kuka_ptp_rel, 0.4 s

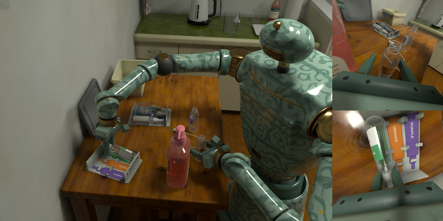R joints 110 26 -106 53 -101 85 -134, 710 -239 792, 10 10 -99, 72 68 14, 24. L joints 67 37 -80 128 -138 32 -3, 399 -73 818, 11 -93 -35, -99 -11 0, 65. Torso joints 165. Base. Camera 884 604 1618, -36 -71 -60, -90 44 1

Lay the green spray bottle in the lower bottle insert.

R: PTP_REL {A1 -0.96, A2 -0.01, A3 0.08, A4 -0.17, A5 -0.04, A6 -0.99, A7 0.27}
R: GRIP(19.6)
L: PTP_REL {A1 -0.01, A2 0.00, A3 0.02, A4 0.04, A5 -0.06, A6 0.04, A7 0.02}
